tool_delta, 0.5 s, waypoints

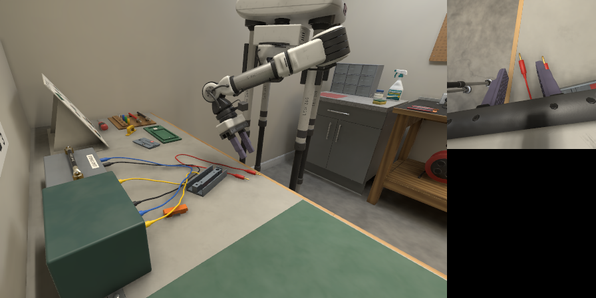R 86 294 659, 51 80 -33, -54 0 -84, 46. Base. Camera 372, 1 40 92, 100 -3 0

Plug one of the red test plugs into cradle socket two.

R475497561504489495474 B500500500
